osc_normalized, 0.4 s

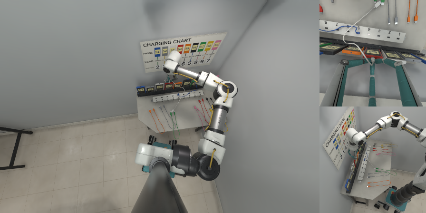R 630 44 183, 7 5 -100, 3 100 5, 3, tips 0 -11 199, 6 7 199, -4 0 196. Base. Camera 38 6 1078, 35 7 -93, 20 -98 0

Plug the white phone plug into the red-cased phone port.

[0.002, 0.000, -0.004, 0.000, -0.009, -0.017, 1.00, 0.000, 0.000, 0.000, 0.000, 0.000, 0.000, 0.000, 0.000, 0.000, 0.000, 0.000, 0.000]
